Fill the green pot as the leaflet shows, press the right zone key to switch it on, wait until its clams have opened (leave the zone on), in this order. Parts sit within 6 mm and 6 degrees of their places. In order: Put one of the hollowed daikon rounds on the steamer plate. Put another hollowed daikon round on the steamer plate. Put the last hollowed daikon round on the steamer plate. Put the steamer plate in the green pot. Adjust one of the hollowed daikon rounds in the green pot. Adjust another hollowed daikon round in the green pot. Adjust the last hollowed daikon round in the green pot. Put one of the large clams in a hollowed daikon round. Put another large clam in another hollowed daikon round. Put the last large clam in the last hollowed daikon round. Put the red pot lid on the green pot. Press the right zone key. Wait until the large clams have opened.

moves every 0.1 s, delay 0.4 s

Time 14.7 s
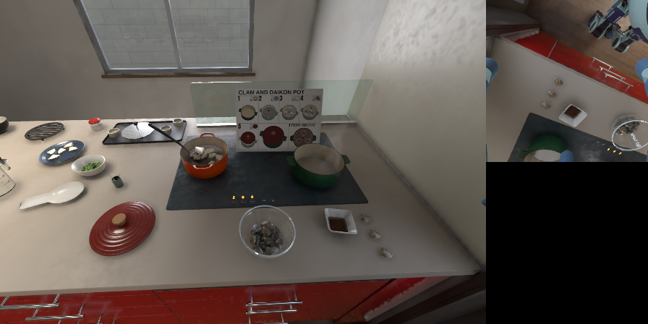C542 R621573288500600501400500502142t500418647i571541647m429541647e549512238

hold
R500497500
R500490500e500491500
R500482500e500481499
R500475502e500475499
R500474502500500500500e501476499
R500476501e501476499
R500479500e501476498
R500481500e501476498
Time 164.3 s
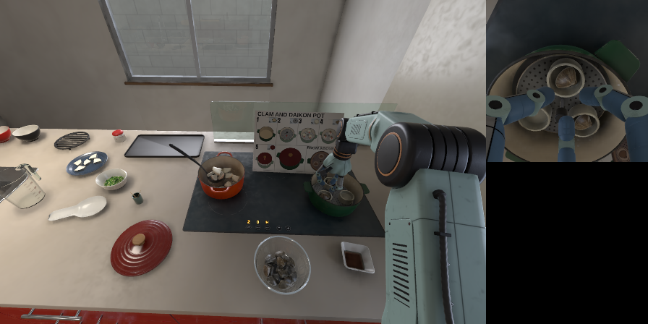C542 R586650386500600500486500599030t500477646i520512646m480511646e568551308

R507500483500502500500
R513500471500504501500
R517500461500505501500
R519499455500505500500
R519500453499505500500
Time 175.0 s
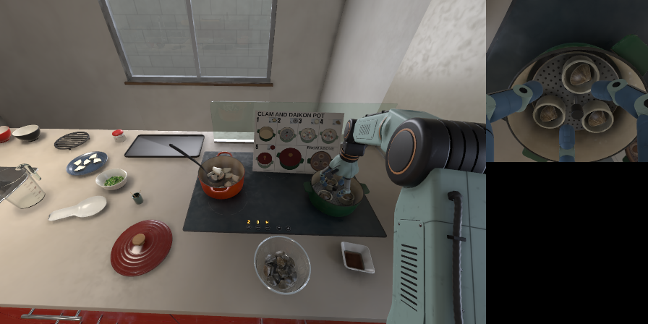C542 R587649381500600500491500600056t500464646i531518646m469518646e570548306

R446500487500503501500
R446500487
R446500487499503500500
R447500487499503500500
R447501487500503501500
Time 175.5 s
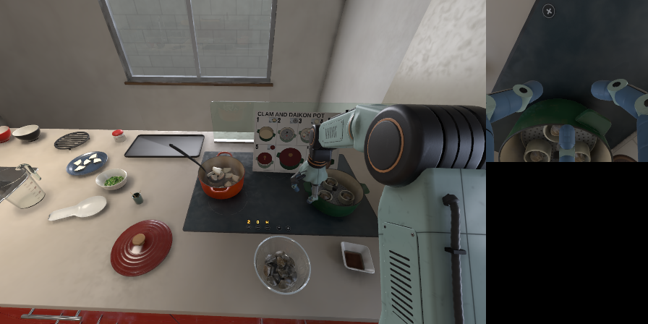C542 R557648374500600500496500600056t500464646i532518646m469518646e556540301

R447501488500503501500
R446501487500503500500
R446502487500503500500
R447503487500503501500
R447504487500503501500
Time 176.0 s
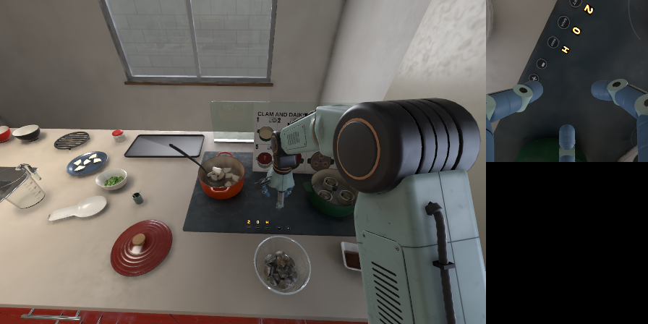C542 R528649366500600500502500600056t500464646i532518646m469518646e543537297

R447504487500503501500
R446504488500503500500
R447505488500503500500
R447506487500502501500
R447506487500502501500
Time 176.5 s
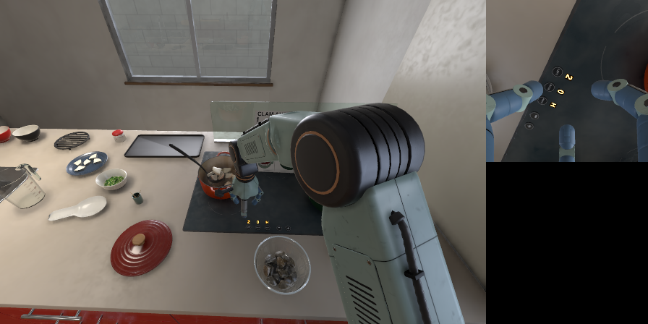C542 R499650359500600500508500600056t500464646i532518646m469518646e530538294

R447506488500503501500
R447506488500503501500
R447506487500503500500
R446506487500503500500
R447506487500503501500
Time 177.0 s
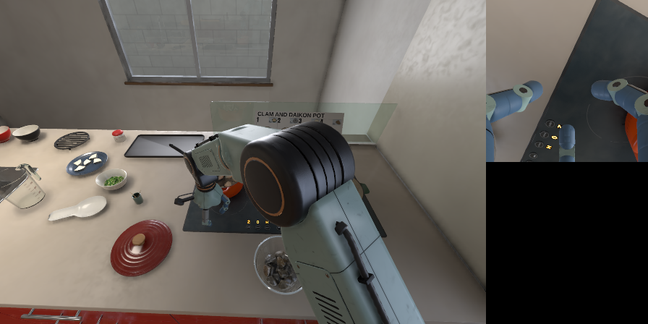C542 R472653352501600500512500599056t500464646i532518646m469518646e515544293

R446507487500503501500
R448506488500503501500
R450506489500503501500
R454505490
R464504492501502500500
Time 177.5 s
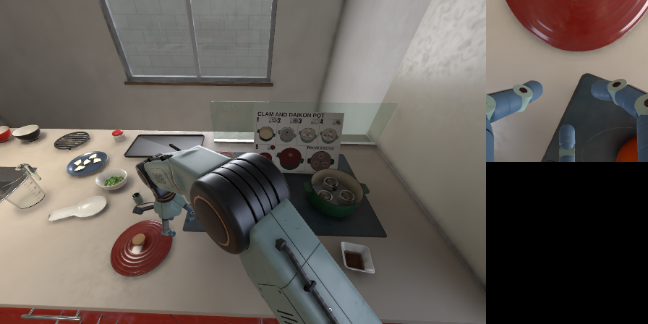C542 R440656344501600500519500598056t500464646i532518646m469518646e499555291

R477503494
R489502497
hold
hold
hold
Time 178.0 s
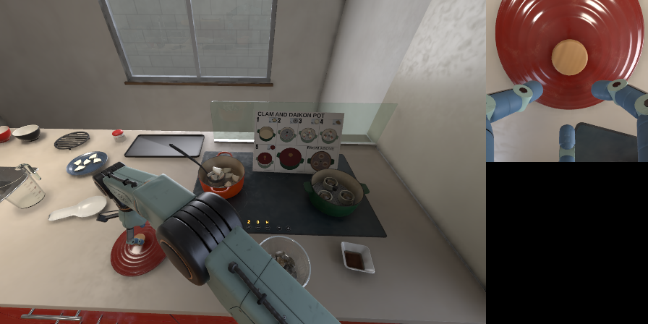C542 R417659339501600500523500597056t500464646i532518646m469518646e485574288

R492504499
R483508498
R482516497
R486521498
R492522499
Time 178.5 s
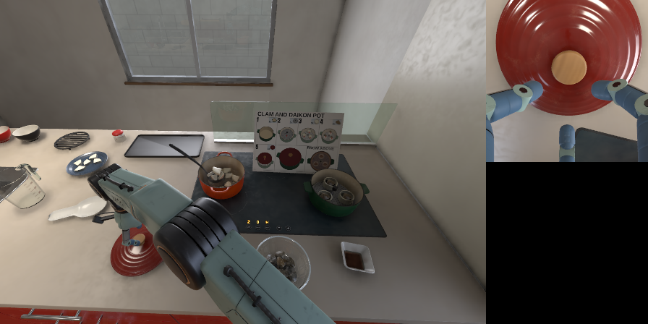C542 R415659338500600500523500597056t500464646i532518646m469518646e483576288

R497519499
R500511500
hold
hold
Rt500505500i495497500m504497500
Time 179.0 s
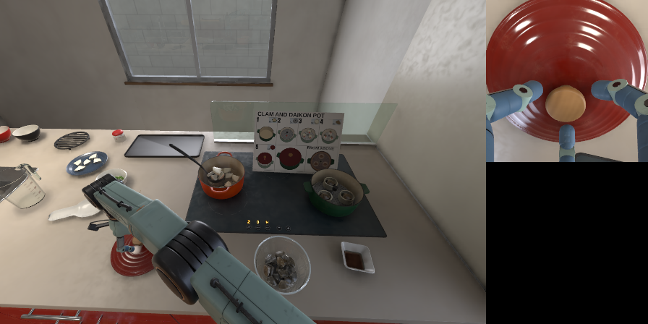C542 R408669337501600500523500597056t500464646i532518646m469518646e478592287

Rt500511500i490494500m510494500
Rt500511500i490494500
Rt500511500i490494500m510495500
Rt500509500i490494500m510494500
Rt500503498i496498498m504498498
Rt500511494i487492492m514492492
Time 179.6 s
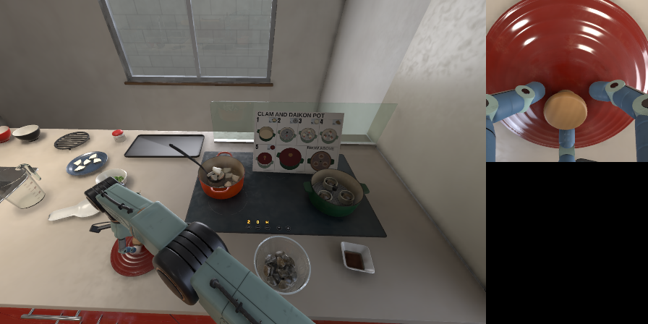C542 R408670337500600500523500597048t500468646i528516647m472516646e478594287

Rt500520489i477487484m524486484
Rt500523488i474485482m527484482
Rt500521489m525485483
R500494499
R500486499
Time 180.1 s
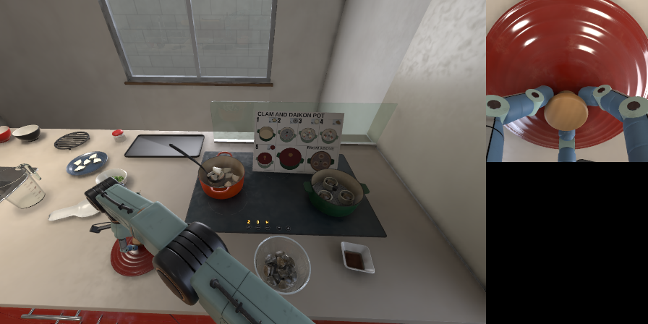C542 R408671337500600500523500597029t500476646i519511646m480511646e478594287

R502477500i477487485
R511468502
R521459505
R534460509
R544466512m524484483
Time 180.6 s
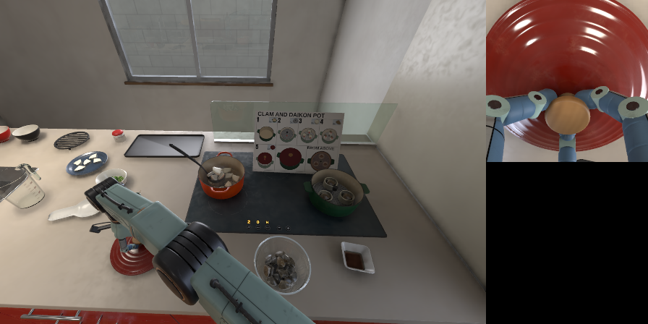C542 R408670337500600500523500597022t500480644i515509643m484510644e478593287

R549470513
R549470513
R550473514
R551476514
R552480514499500500500t500520489i478487486m523484484
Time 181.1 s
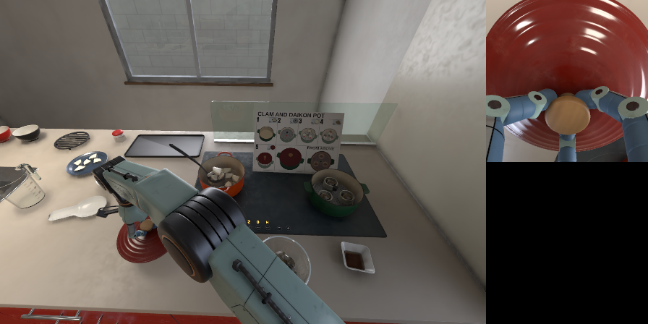C542 R422653341500600500523500597022t500480644i515509643m484510644e488568288

R553483515
R554488515
R554491515
R555494515
R554495515
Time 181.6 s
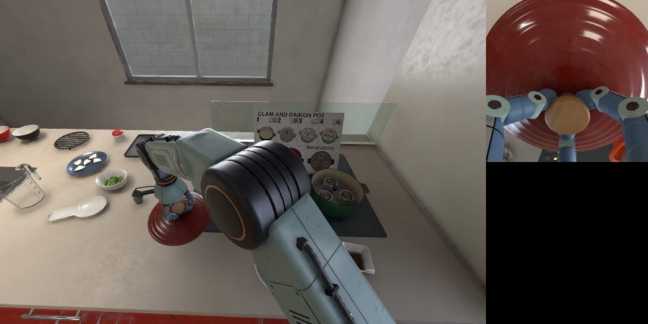C542 R449641349500600500523500597021t500480644i515509643m483510644e506547290

R554497515
R555497515
R555497515
R554496515
R553497515i479486486m523483483
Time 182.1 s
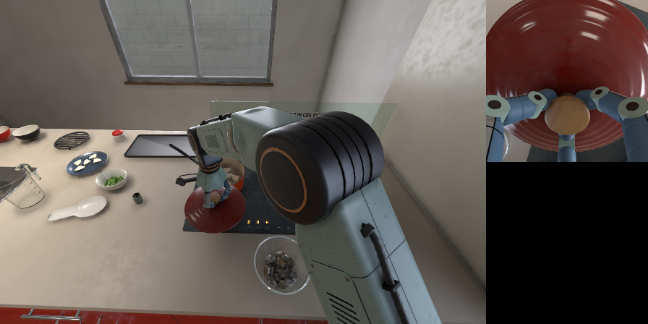C542 R479638357499600500523500597021t500480644i515509643m483509644e521539291

R555497515
R555497515
R554496515
R553497515
R555497515
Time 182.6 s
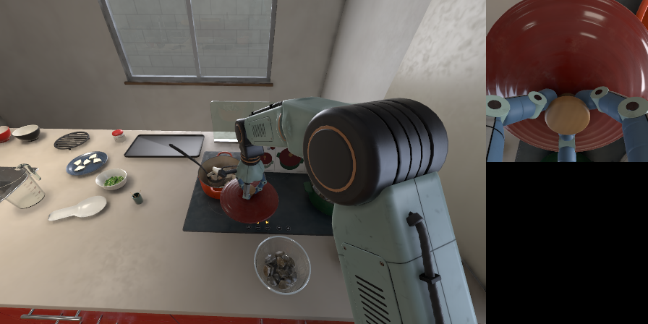C542 R505638365500600500523500597021t500480644i515509643m483509644e534536293

R554497515
R554497515
R552497515
R547497513t500521489i480486487
R535497510
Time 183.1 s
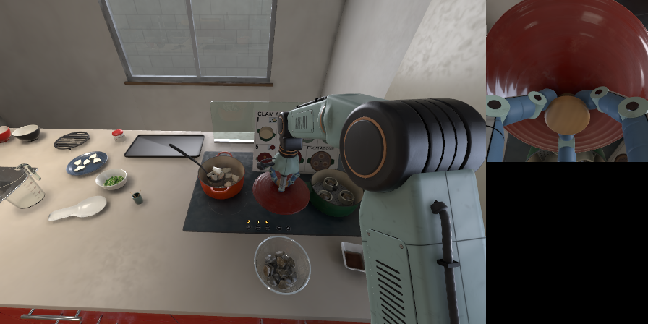C542 R535638374500600500523500597021t500480644i515509643m483509643e547537297

R523497506
R510497502
hold
hold
hold
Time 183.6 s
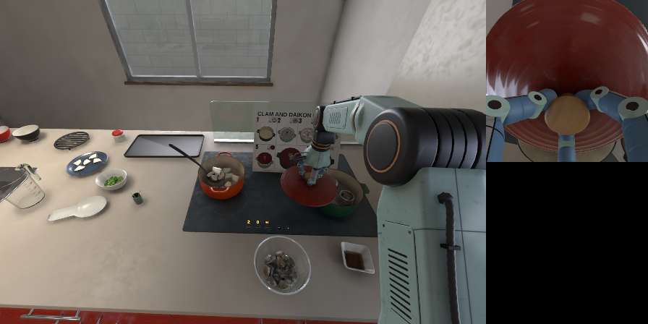C542 R563638382500600500523500597021t500480644i515509643m483509643e558542302

R500497500
R505497501
R513497503
R523498506
R533499509i481485488m522483484
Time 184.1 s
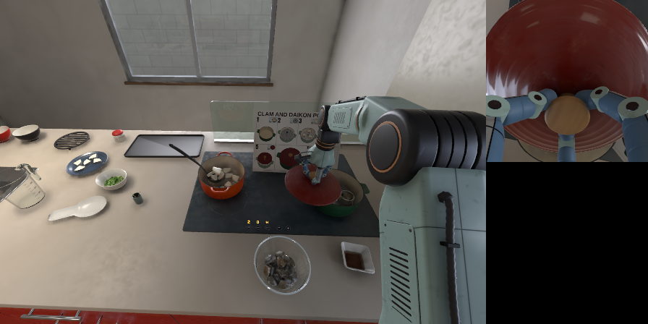C542 R567638383500600500523500597021t500480644i515509643m484509643e559543303

R540500510
R542499511
R541500511
R538503510
R529509507
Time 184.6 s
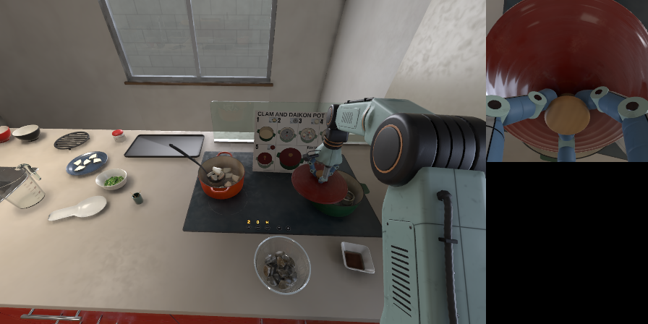C542 R576638386500600500523500597021t500480644i515509643m484509643e563546305

R515517504
R504519501
R499514499
R499507499
R500504499
